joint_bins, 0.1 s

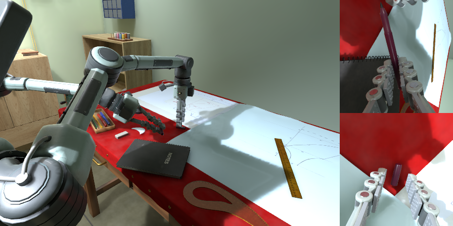R joints 110 -15 123 54 58 82 62, 703 -290 44, 0 2 -100, 100 -3 0, 35. L joints 95 14 -94 98 -106 35 -64, 551 -241 83, 29 -76 -58, 23 -54 81, 9. Torso joints 221. Camera -100 -441 466, 88 22 -43, 24 -97 1

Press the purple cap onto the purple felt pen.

127 128 128 127 128 127 129 76 128 128 128 128 128 128 128 0 128
